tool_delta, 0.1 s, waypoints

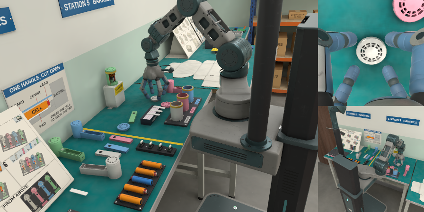R -62 558 1246, 0 100 0, -92 0 -40, 65, tips 0 -42 158, 42 0 157, 0 42 157, -42 0 157. Base. Camera 592, -4 45 89, 100 8 0

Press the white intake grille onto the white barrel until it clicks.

R500500517500499500490t500504500i495500499m500495500r504500499 B500500500
